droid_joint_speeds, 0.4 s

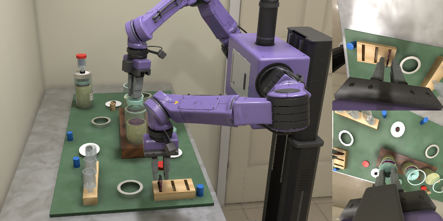R joints 146 -7 42 80 1 -77 39, 501 44 227, 10 5 -99, 48 -88 0, 18. L joints 127 69 48 115 -53 -94 -22, 449 316 80, 0 0 -100, 100 -2 0, 21. Torso joints 677. Base. Camera 584 1337 735, -13 -91 -40, -99 14 1

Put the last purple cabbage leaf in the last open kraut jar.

[-0.09, -0.02, -0.04, 0.14, -0.15, 0.27, -0.04, 0.87, 0.00, 0.00, -0.01, 0.01, -0.01, 0.00, 0.00, 0.78, 0.001, 0.000, 0.000, 0.000]
